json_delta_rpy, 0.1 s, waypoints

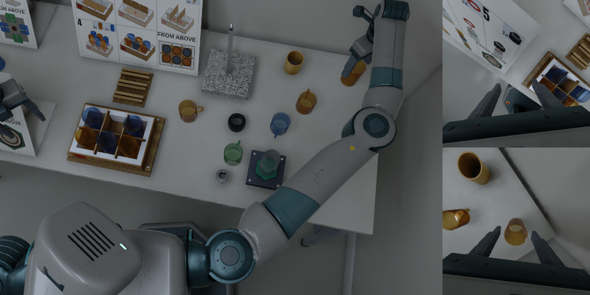R 651 -698 87, 0 0 -100, 50 -86 0, 82. L 458 295 188, 0 0 -100, 51 -86 0, 83. Base. Camera 35 -215 1150, 32 -3 -95, -5 -100 1

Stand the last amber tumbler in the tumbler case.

{"right": {"position": {"x": 0.3, "y": 0.2, "z": -5.3}, "rotation": {"roll": 0.4, "pitch": 0.4, "yaw": 0.3}}, "left": {"position": {"x": -0.1, "y": 0.8, "z": -0.2}, "rotation": {"roll": 0.2, "pitch": -0.5, "yaw": 0.1}}, "base": {"forward": 0.0, "left": -0.5, "turn_left": 0.0}}
